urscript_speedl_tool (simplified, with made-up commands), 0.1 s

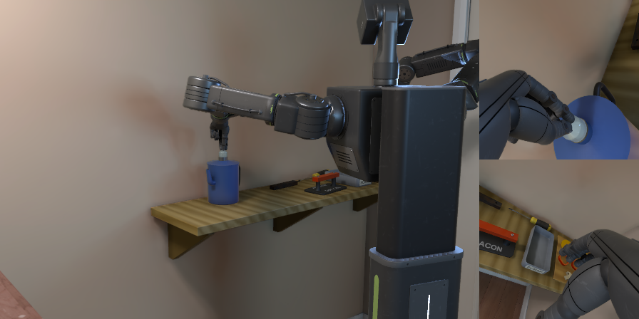R 521 198 1924, 0 100 0, -34 0 94, 81, tips 13 -10 103, 18 89 104, 3 90 105, -11 90 102, -24 88 86. L -58 292 1865, 0 100 0, 7 0 -100, 0, tips 13 -36 104, 20 -42 105, 4 -41 105, -9 -34 50, -18 -34 46. Base. Camera 490, 0 18 98, 100 0 0

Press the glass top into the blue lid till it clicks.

right: speedl(in_tool([-0.002, -0.003, -0.001, 0.00, 0.00, 0.00]), a=5)
right: rq_move(0)
right: set_thumb([0.000, 0.000, 0.000])
right: set_index([0.000, 0.000, 0.000])
right: set_middle([0.000, 0.000, 0.000])
right: set_ring([0.000, 0.000, 0.000])
right: set_little([0.000, 0.000, 0.000])
left: speedl(in_tool([0.003, -0.005, 0.012, 0.00, 0.00, 0.00]), a=5)
left: rq_move(255)
left: set_thumb([0.000, -0.030, -0.010])
left: set_index([-0.009, 0.029, -0.010])
left: set_middle([0.000, 0.022, -0.012])
left: set_ring([0.000, 0.000, 0.000])
left: set_little([0.000, 0.000, 0.000])
set_base([0.000, 0.000, 0.00])
